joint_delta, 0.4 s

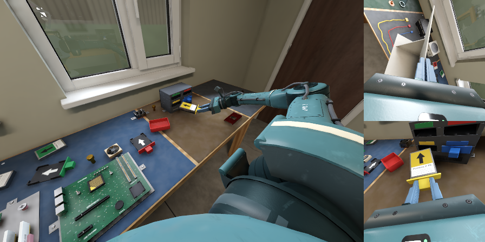R joints 106 86 -136 68 0 46 -103, 487 -558 60, 76 46 -47, 52 -86 0, 27. L joints 71 132 -27 110 -69 80 56, 245 545 437, 71 27 -65, 66 -56 50, 2. Torso joints 322. Base. Head -42 38. Camera 94 -58 462, 59 -52 -62, -67 -75 0

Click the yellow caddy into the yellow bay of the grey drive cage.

R553582580664177347830474 L502500500499501499501498
